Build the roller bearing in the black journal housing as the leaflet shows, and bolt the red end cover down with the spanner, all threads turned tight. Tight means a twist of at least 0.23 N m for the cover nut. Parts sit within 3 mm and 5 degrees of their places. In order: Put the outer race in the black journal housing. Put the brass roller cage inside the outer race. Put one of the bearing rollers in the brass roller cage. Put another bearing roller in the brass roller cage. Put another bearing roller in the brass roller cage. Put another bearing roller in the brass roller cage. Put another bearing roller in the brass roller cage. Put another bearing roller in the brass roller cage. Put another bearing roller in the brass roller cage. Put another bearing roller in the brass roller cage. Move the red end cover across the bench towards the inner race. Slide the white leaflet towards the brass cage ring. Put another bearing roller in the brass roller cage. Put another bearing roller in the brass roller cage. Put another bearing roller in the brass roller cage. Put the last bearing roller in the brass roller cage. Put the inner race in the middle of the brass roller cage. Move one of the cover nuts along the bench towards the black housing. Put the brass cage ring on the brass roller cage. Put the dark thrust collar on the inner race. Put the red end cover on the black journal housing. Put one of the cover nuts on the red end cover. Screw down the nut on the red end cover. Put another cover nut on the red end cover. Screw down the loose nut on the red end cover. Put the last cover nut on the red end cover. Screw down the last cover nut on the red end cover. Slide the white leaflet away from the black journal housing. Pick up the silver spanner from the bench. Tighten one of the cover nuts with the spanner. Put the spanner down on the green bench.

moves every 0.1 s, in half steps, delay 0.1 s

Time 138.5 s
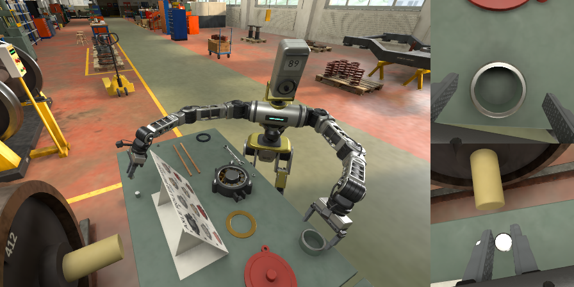C535 R399662426455586475451500587021e462623500 L592672353471595490467500594103e646629419

R529490570500496500500
R544498563500488500500
R567502540500474500500
R592500513500458500500
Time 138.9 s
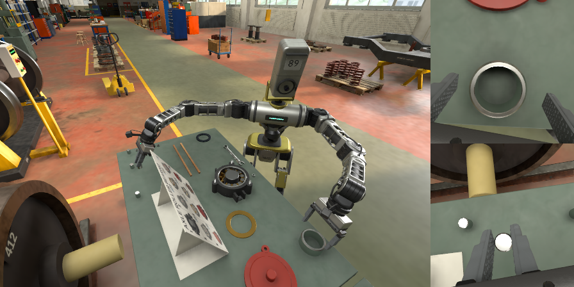C535 R408661439457585470442500582021e459624521 L592672353471595490467500594103e646630419

R615500502499446498500
R630502499501440497500
R633502497502436499500
R636502498500436500500
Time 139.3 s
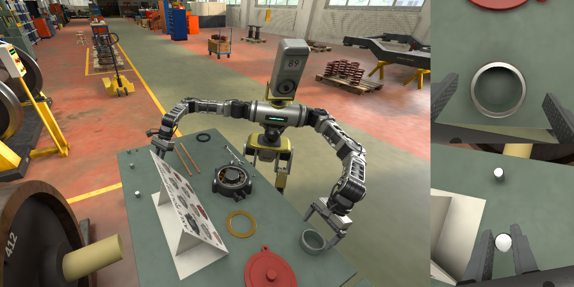C535 R435661439474585455413499550021e460626534 L592672353471595490467500594103e646630419

R639502499499436498500e506510529
R639500499501436497500e504508516
R637498500502434499500e501504506 L500500500
R637500504500434500500e499500498
